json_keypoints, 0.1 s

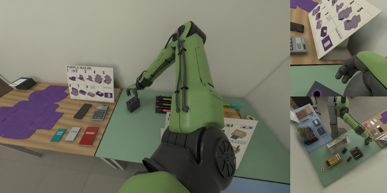R 511 -381 136, 1 13 -99, 100 -6 0, 66, tips 15 7 124, 24 87 125, 6 87 125, -10 40 66. Base. Head -49 46. Camera 103 -61 667, 46 -52 -72, -75 -66 0
{"arm": {"points": [510.8, -396.5, 254.9, 468.7, -378.1, 136.1, 554.1, -383.6, 135.8], "thumb": [14.9, 6.5, 124.4], "index": [23.9, 87.1, 125.4], "middle": [6.3, 87.1, 125.5], "ring": [-10.0, 40.1, 66.0]}, "base": [0.0, 0.0, 0.000], "head": [-0.851, 0.800]}

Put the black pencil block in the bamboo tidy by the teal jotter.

{"arm": {"points": [510.2, -396.7, 246.3, 467.8, -378.2, 127.4, 553.8, -383.7, 127.2], "thumb": [15.0, 5.8, 124.3], "index": [23.9, 86.8, 125.4], "middle": [6.3, 87.3, 125.5], "ring": [-10.0, 40.1, 66.1]}}
